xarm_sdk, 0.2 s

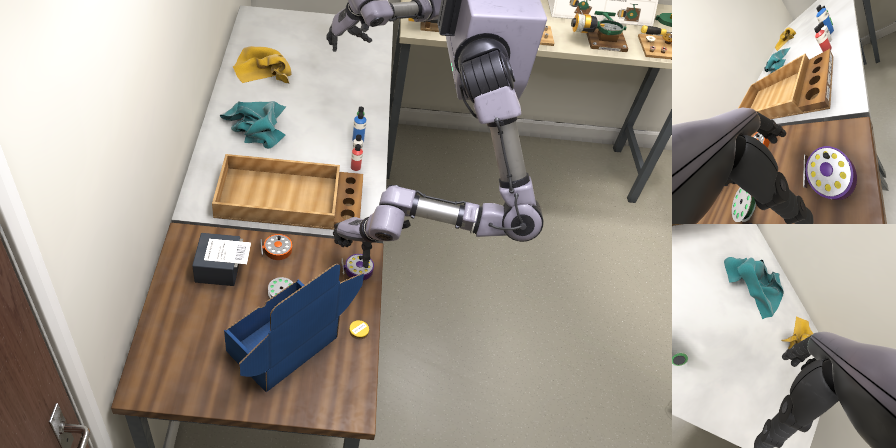R 304 -449 261, -39 -34 -86, 92 -16 -36, 96, tips 15 -12 123, 26 105 124, 5 106 125, -16 106 122, -40 102 103. L 302 289 99, 9 6 -99, -58 81 -1, 96, tips 15 11 123, 26 -104 125, 5 -104 126, -11 -40 66, -27 -38 59. Base. Camera 443 1550 1562, -5 -68 -73, -100 1 6
right.set_servo_cartesian([303.6, -449.3, 260.7, -157.4, 22.0, 89.0])
right.set_gripper_position(850)
right.move_thumb(15.0, -12.1, 123.1)
right.move_index(25.9, 105.4, 124.4)
right.move_middle(5.0, 106.3, 125.3)
right.move_ring(-16.1, 106.2, 121.7)
right.move_little(-39.7, 102.0, 103.2)
left.set_servo_cartesian([302.1, 289.3, 99.5, -179.6, 6.1, -144.4])
left.set_gripper_position(850)
left.move_thumb(15.0, 10.6, 123.4)
left.move_index(25.8, -103.8, 125.0)
left.move_middle(5.0, -104.2, 125.5)
left.move_ring(-11.3, -40.0, 65.9)
left.move_little(-27.0, -37.5, 59.4)
base.move(0.0, 0.0, 0.0)

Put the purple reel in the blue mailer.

right.set_servo_cartesian([303.6, -449.2, 260.7, -157.4, 22.0, 89.0])
left.set_servo_cartesian([276.8, 278.6, 86.5, -179.9, 6.5, -149.4])
left.move_thumb(15.1, 11.3, 123.4)
left.move_index(25.7, -104.5, 125.1)
left.move_middle(5.0, -103.8, 125.3)
left.move_ring(-11.3, -40.1, 66.6)
left.move_little(-27.0, -37.7, 58.9)
base.move(-0.2, 0.2, 0.0)
